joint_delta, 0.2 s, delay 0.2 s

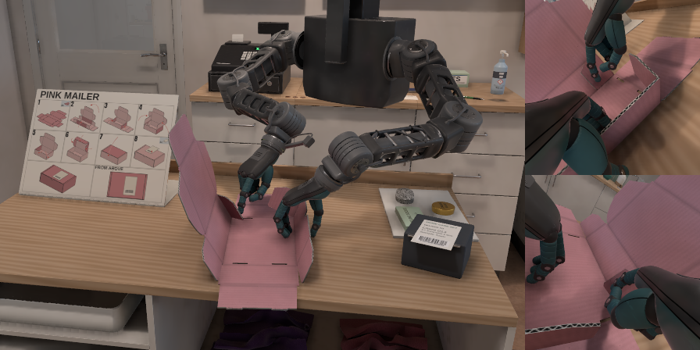R joints 72 -3 -84 66 31 -81 80, 619 119 37, 6 -1 -100, 99 -13 6, 0, tips 32 78 94, 30 109 121, 5 41 64, -10 38 59. L joints 59 44 -57 70 94 -66 -51, 637 269 18, -1 0 -100, -44 90 1, 41, tips 15 -19 125, 21 -74 126, 4 -76 126, -12 -75 122. Torso joints 322. Base. Camera 1523 909 547, -72 -61 -34, -65 76 0

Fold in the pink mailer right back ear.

R503505475505507516514500t500500500i500501500m500499501r500500500 L495499490501488502505502t500500500i500498500m500499500r500500500 B500500500
